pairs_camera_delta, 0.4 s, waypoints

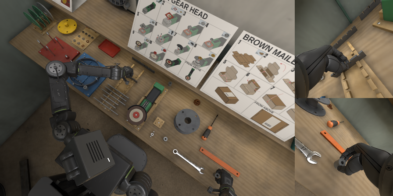R 389 432 872, -2 34 94, 50 -81 30, 17, tips 13 23 104, 20 54 105, 5 52 105, -8 36 47, -18 35 42. L -123 -150 1092, -2 34 94, -57 77 -29, 0, tips 13 -34 104, 21 -45 106, 6 -46 105, -8 -35 47, -18 -35 43. Base. Camera 1013, 2 -34 -94

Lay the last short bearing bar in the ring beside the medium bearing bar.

R: position x=+0 y=+0 z=+0 grip=-15 thumb thumb_x=+2 thumb_y=+20 thumb_z=-7 index index_x=-2 index_y=-10 index_z=-3 middle middle_x=-1 middle_y=-10 middle_z=-4 ring ring_x=+0 ring_y=+0 ring_z=+0 little little_x=+0 little_y=+0 little_z=+0 | L: position x=-29 y=-19 z=-24 rotation rx=+0.1 ry=+0.4 rz=-0.1 thumb thumb_x=+6 thumb_y=-36 thumb_z=-24 index index_x=-6 index_y=+21 index_z=-11 middle middle_x=-3 middle_y=+18 middle_z=-11 ring ring_x=+0 ring_y=+1 ring_z=+1 little little_x=+0 little_y=+0 little_z=+0
